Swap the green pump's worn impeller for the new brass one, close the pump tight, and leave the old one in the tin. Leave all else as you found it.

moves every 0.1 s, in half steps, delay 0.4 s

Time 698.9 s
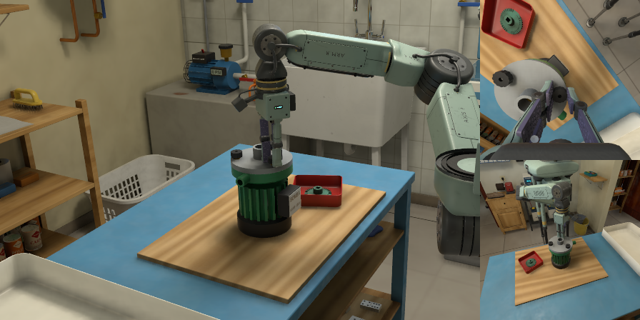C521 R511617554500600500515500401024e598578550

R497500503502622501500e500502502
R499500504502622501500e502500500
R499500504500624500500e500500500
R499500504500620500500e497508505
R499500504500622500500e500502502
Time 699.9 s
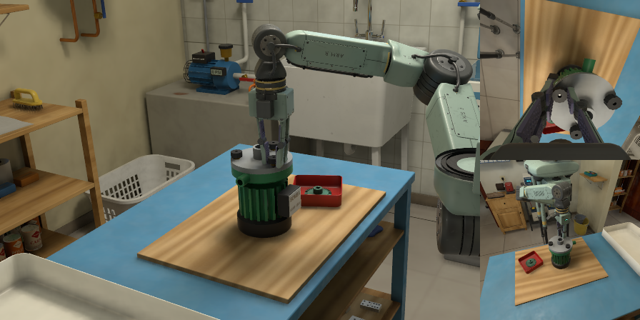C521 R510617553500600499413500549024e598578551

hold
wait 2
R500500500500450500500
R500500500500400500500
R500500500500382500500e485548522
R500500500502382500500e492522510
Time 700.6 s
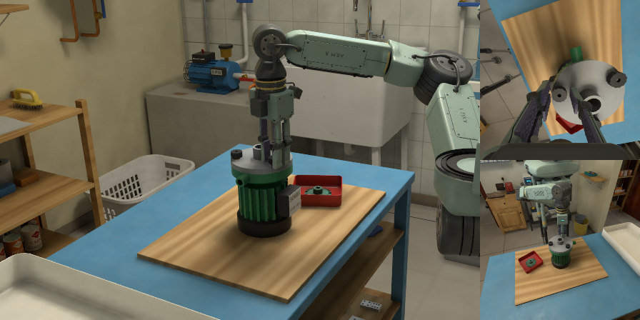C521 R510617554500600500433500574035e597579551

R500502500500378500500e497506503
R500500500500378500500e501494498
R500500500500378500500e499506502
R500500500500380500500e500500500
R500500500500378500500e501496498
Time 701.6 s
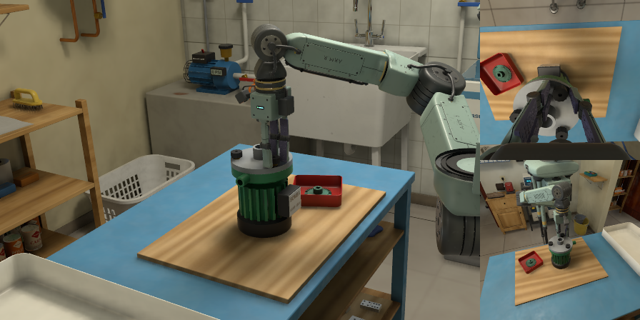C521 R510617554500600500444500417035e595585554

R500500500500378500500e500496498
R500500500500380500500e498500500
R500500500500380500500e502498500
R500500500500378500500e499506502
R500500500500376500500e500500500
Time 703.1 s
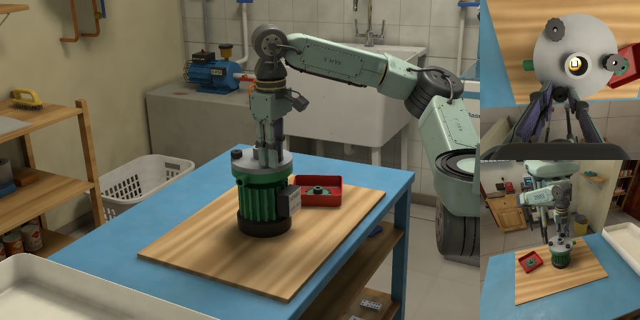C521 R510617554500600500558500581024e595588555

R500500500500594500500
R500500500500618500500
R500500500500620500500
R498500500500620500500e503476489
R498500500500620500500e501490496
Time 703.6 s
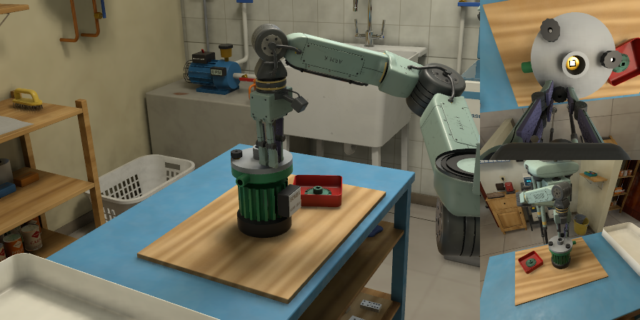C521 R510617554500600500564500577024e596585554

R498500500500622500500e498496499
R498500500500622500500e498500500
R498500500500622500500e498496499
R496500501500622500500e497504503
R496500501500622500500e498500500
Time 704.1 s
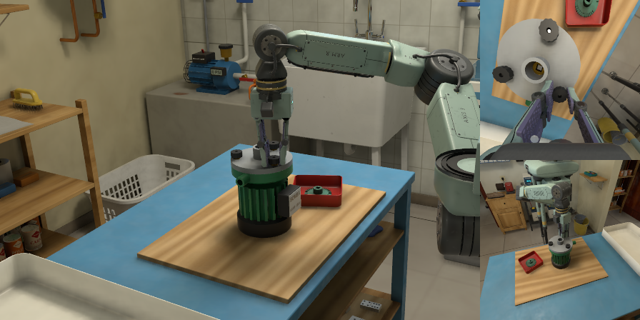C521 R511617554500600500596500471023e598578550

R496500501500624500500e498502500
R497500503502624500500e497508505
R497500503502620501500e499502502
R497500503502622501500e500504502
R497500503502622501500e500498498
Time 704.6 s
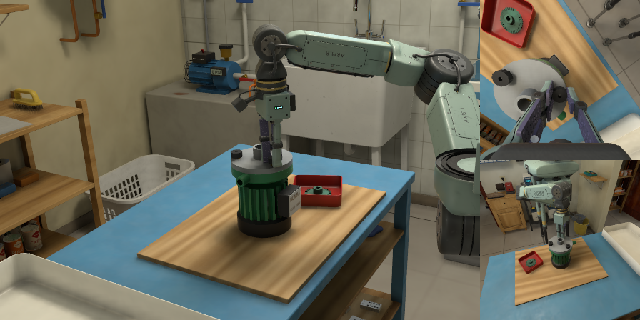C521 R511617554500600500516500401023e598578550

R499500502500620500500e500500500
R499500502500620500500e500502502
R499500504502622500500e500498498
R499500504502620500500e500502500
R499500504502620500500e501498498
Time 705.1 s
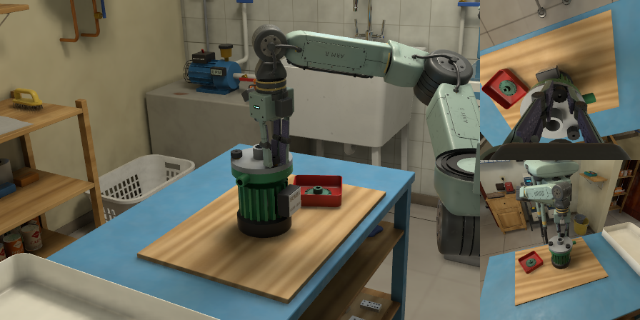C521 R510617553500600500417500444023e598578551

R500500502502614500511e499504502
R500500502500572500500
R500500502500526500500
hold
R500500500502492500500
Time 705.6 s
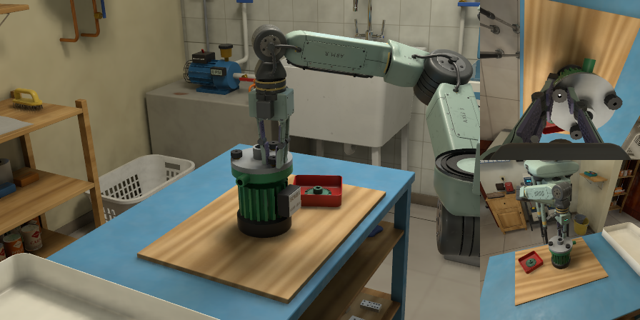C521 R510617553500600500408500539023e598578550

R500500500500450500500
R500500500500406500500
R500500500500384500500e485548522
R500500500500380500500e492522510
R500500500500378500500e497506503
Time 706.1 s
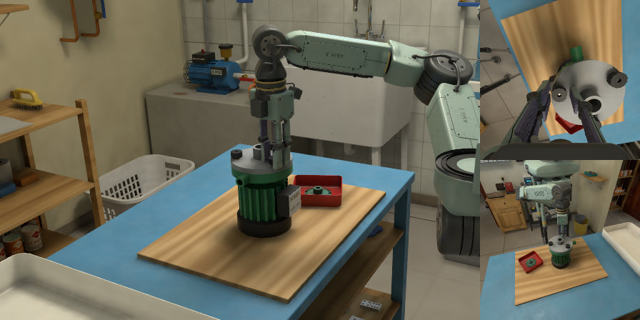C521 R510617554500600500431500573035e598579551

R500500500500376500500e501494498
R500500498500378500500
R500500500500380500500e500500500
R500500500500378500500e498502500
R500500500500380500500e501496498
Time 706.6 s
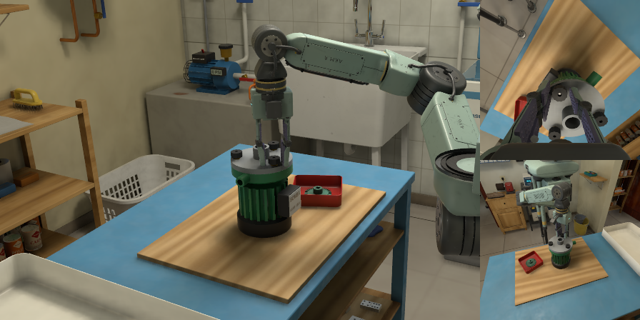C521 R510617554500600500402500482035e596585554

R500500500500380500500e501494498
R500500500500378500500e502496500
R500500500500378500500e500504502
R500502500500378500500e500506502
R500500500500380500500e501494498
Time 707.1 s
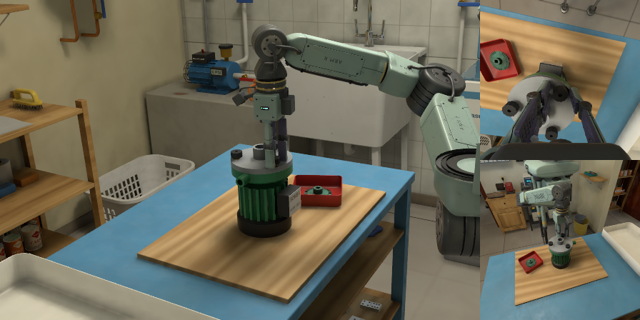C521 R510617554500600500474500404035e595586554

R500498500500378500500e500500500
R500498500500380500500e502500500
R498502500500378500500e498502500
R500500500500378500500e501494498
R500500500500378500500e499504502
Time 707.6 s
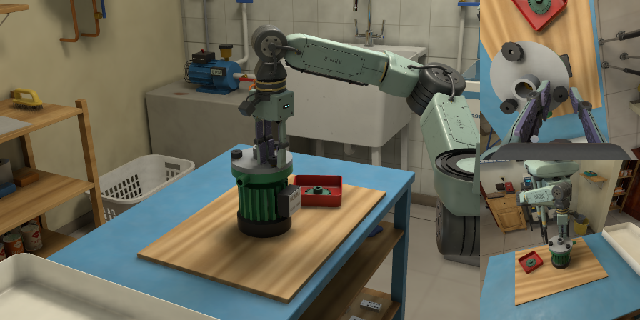C521 R510617554500600500568500426035e596585554

R500500500500378500500e502498500
R500502500500388500465
R500500500500430500500e497508503
R500500500500474500500
hold
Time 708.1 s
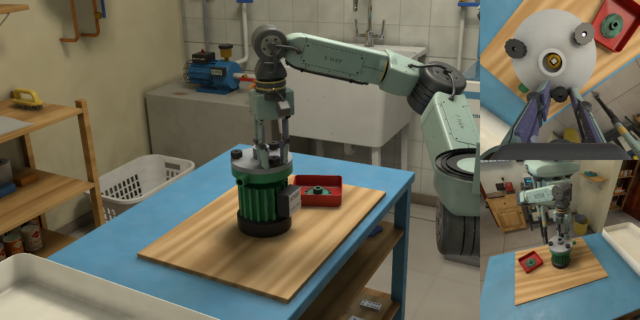C521 R510617554500600500592500539035e595586554

hold
hold
hold
hold
R500498500500550500500
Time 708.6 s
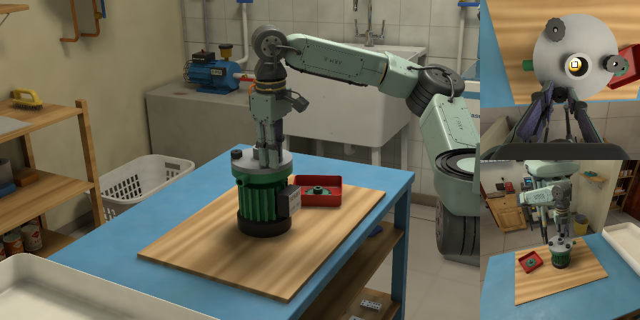C521 R510617554500600500558500581024e595587554

R500498500500600500500
R500498500500620500500
R500498498500622500500
R500498498500620500500e505476488
R500498498500620500500e500488494
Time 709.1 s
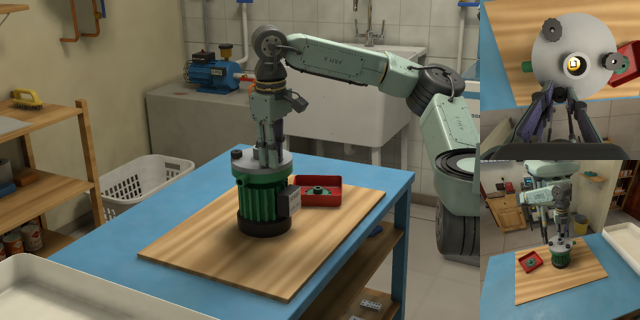C521 R510617554500600500562500579023e596585554

R498498499500620500500e500496498
R498498499500618500500e496502501
R498498499500620500500e496502501
R496498501500624500500e497506503
R496500501500622500500e497504503
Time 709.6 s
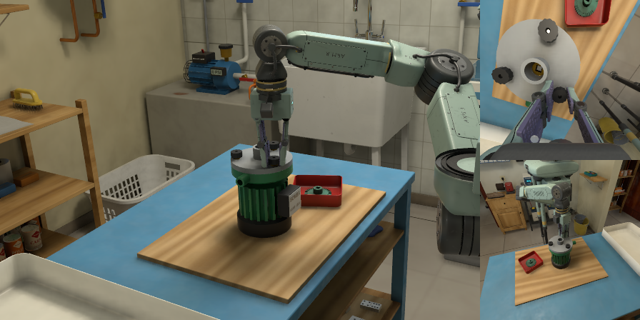C521 R511617554500600500595500470023e598578550

R496500501500618500500e498498500
R496500501500618500500e499504502
R497500503500622502500e500498498
R497500503500622502500e498502500
R497500503500622502500e498500500
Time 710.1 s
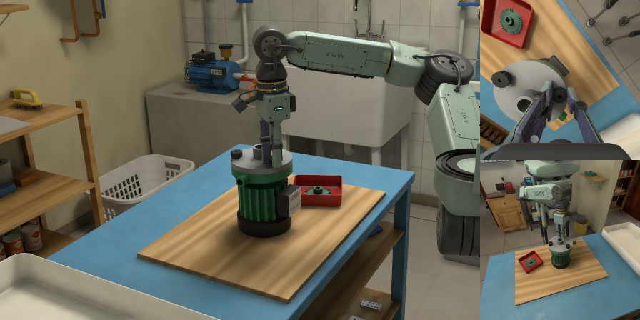C521 R511617554500600500514500401023e598579551

R497500503500622502500e498500500
R497500505500622500500e499504502
R499500504502622500500e500498500
R499500504502616500500e500504502
R499500504502606500500e500498498
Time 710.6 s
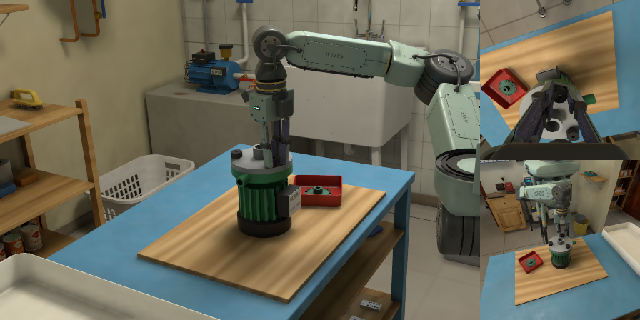C521 R511617553500600500418500443023e598578551

R499500504502588500500e501496498
R501500504502552500500
R500500502500520500500
hold
hold
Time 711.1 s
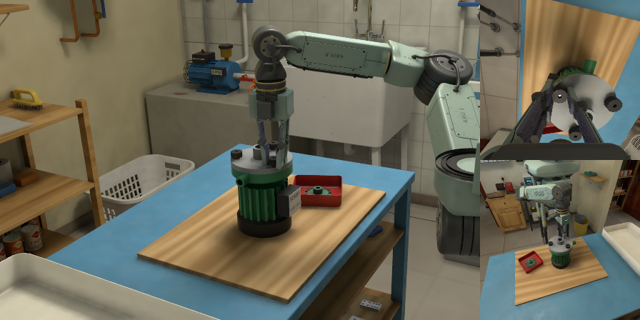C521 R510617553500600500407500537023e598578551

R500500502500500500512
hold
hold
hold
R500496500
